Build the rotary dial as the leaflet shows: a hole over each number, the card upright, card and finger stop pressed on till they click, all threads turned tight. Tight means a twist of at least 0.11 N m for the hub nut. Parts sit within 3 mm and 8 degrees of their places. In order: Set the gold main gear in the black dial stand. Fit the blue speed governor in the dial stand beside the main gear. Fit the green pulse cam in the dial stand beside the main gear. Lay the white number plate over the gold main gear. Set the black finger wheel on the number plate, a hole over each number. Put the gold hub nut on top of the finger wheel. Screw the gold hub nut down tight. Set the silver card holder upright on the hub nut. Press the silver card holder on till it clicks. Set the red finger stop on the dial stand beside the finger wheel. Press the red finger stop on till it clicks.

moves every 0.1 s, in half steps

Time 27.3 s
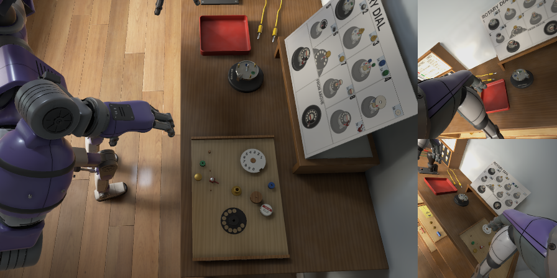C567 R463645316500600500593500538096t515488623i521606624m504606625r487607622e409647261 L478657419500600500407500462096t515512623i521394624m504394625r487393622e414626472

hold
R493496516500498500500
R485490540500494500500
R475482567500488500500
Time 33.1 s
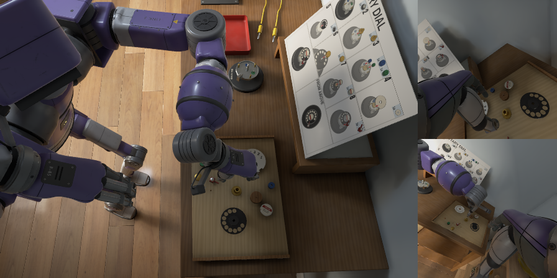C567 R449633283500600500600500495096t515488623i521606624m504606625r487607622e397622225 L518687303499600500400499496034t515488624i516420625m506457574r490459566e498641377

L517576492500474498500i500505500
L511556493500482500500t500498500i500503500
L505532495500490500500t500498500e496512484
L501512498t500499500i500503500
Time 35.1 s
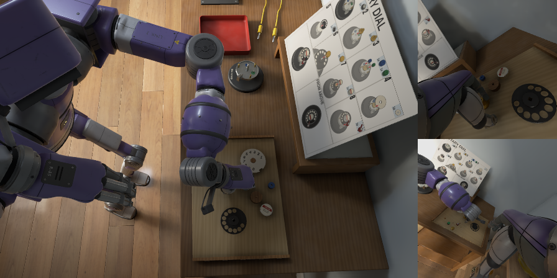C567 R449633283500600500600500495096t515488623i521606624m504606625r487607622e397622225 L521711301501600500402501480022t515479624i515427626m506457574r490460566e497654371

L500452500
L499452502
L498472500
hold
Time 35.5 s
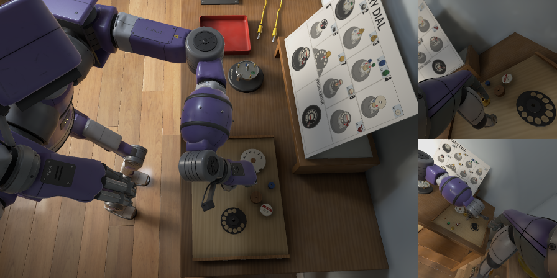C567 R449633283500600500600500495096t515488623i521606624m504606625r487607622e397622225 L521703301500600500402500480022t515479624i515427625m506457574r490460566e498649372

hold
hold
L520486516
L540474532
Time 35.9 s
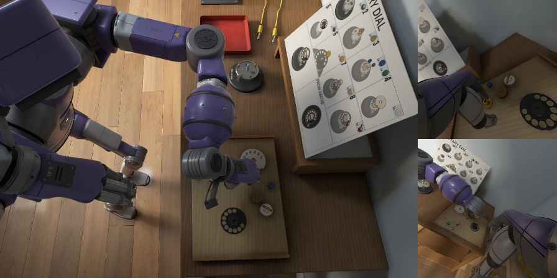C567 R449633283500600500600500495096t515488623i521606624m504606625r487607622e397622225 L523702302500600500402500480022t515479624i515427625m506457574r490460566e498649373

L548484540
L545500537e506494534
L528506522
hold
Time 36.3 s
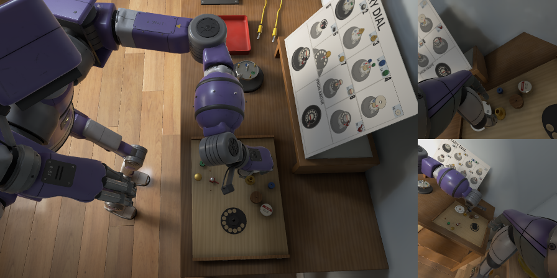C567 R449633283500600500600500495096t515488623i521606624m504606625r487607622e397622225 L532700310500600500402500480022t515479624i515427625m506457574r490460566e499647380

hold
hold
L500522498
L500544498
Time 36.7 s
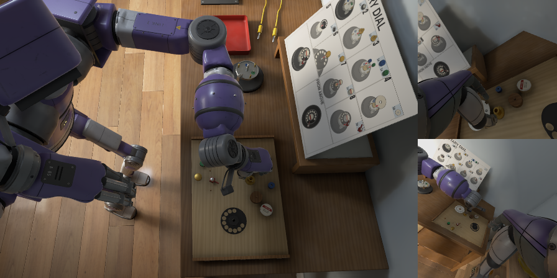C567 R449633283500600500600500495096t515488623i521606624m504606625r487607622e397622225 L531704310500600500402500480022t515479624i515427625m506457574r490460566e499648380

L501554498
L501550498
L500540500
L500526500
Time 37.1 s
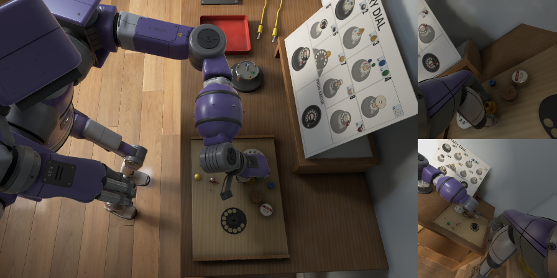C567 R449633283500600500600500495096t515488623i521606624m504606625r487607622e397622225 L532713309500600500402500480022t515479624i515427625m506457574r490460566e499654379

L500514500
hold
hold
L498498500t500498500i500502500e500492502
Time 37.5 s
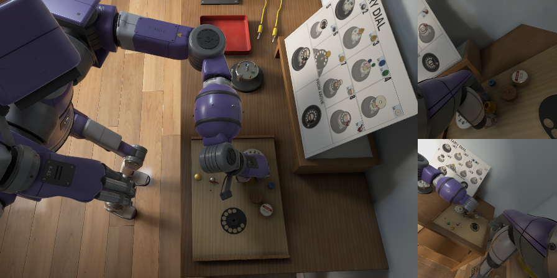C567 R449633283500600500600500495096t515488623i521606624m504606625r487607622e397622225 L532713309500600500402500480022t515479624i515427625m506457574r490460566e499655379

L498490500t500496500i500504500e501486504
L500488500
Lt500496500i500504500
Lt500497500i500504500
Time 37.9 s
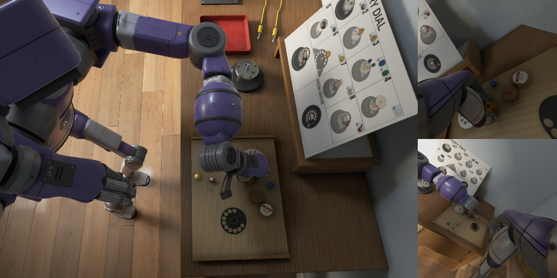C567 R449633283500600500600500495096t515488623i521606624m504606625r487607622e397622225 L532711309500600500402500480016t515475624i515431625m506457574r490460566e499653379

Lt500497500i500504500
Lt500497500i500504500
Lt500497500i500504500
Lt500497500i500504500
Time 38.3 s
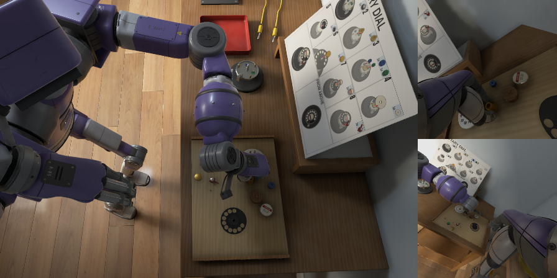C567 R449633283500600500600500495096t515488623i521606624m504606625r487607622e397622225 L532711309500600500402500480011t515472624i516435625m506457574r490460566e499653379

Lt500497500i500504500
Lt500497500i500505500
Lt499497500i500505500
Lt499497500i500505500
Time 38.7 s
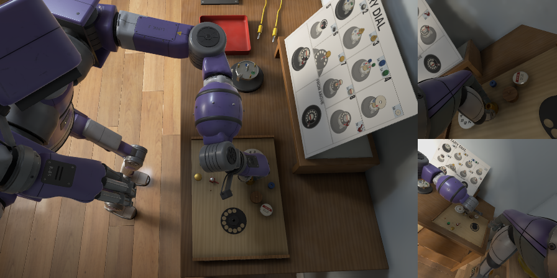C567 R449633283500600500600500495096t515488623i521606624m504606625r487607622e397622225 L532711309500600500402500480006t515469624i516440626m506457574r490460566e499653379

Lt500498499i500503499
Lt501493498i501507497m500500498r500500498
L500498500t502487496i502512495m500500497r500500497
L500484500t502486496i502513495
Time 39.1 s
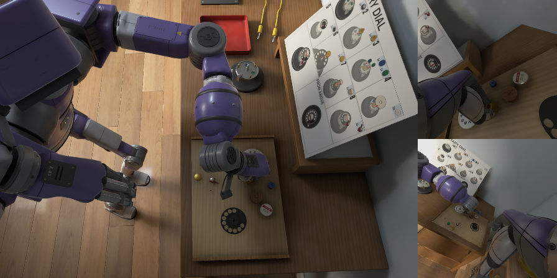C567 R449633283500600500600500495096t515488623i521606624m504606625r487607622e397622225 L532711309500600500402500480003t516468624i516442625m506456572r490460564e499653379

L500462500m500500497r500500497
L501436504t501487496m500500497r500500497
L500420516m500500497
L501428549m500500497r500500497e504458552
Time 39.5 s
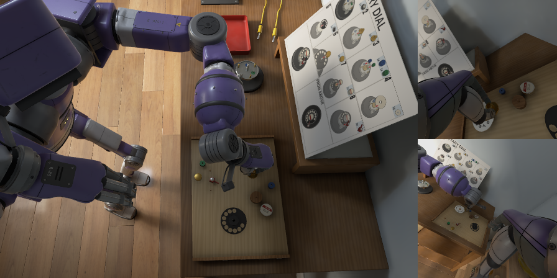C567 R449633283500600500600500495096t515488623i521606624m504606625r487607622e397622225 L532698311500600500402500480003t516467624i516442625m506456569r490460561e499647382

L501450584e503464583
L502470608m500500497r500499497
L504488616
L504494616m500500497r500499498
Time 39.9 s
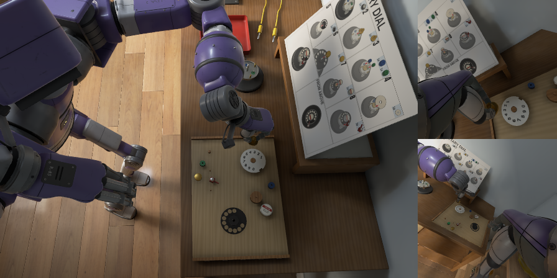C567 R449633283500600500600500495096t515488623i521606624m504606625r487607622e397622225 L532691333500600500402500480003t516467624i516442625m507456566r490459558e499643403

L502494616e471500613
L503494618e461496614
L502494616t500487496m500499498r500499499e452496605
L504494614
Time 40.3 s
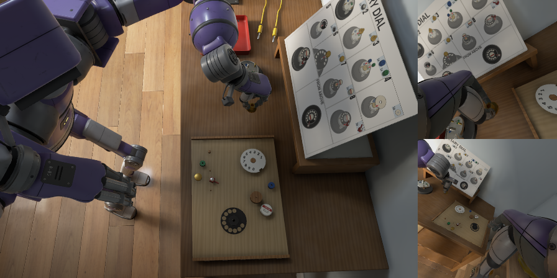C567 R449633283500600500600500495096t515488623i521606624m504606625r487607622e397622225 L533689362500600500402500480003t516467624i516442625m507456563r490458556e490643428

L504494616
L502494615
L502494615
L501496613
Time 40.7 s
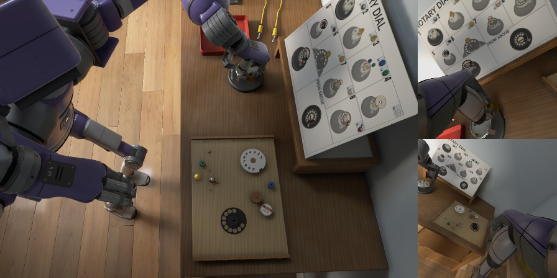C567 R449633283500600500600500495096t515488623i521606624m504606625r487607622e397622225 L533688384500600500402500480003t516467624i516442625m507455563r490457556e475645448

L503500602
L502514578
L500524545
L500518518
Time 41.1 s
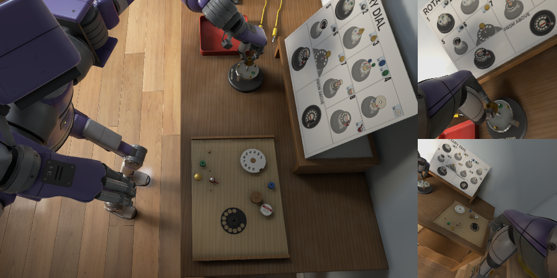C567 R449633283500600500600500495096t515488623i521606624m504606625r487607622e397622225 L533691402500600500402500480003t516467624i516442625m507455563r490457556e463646457

L501508506
hold
hold
L502512500
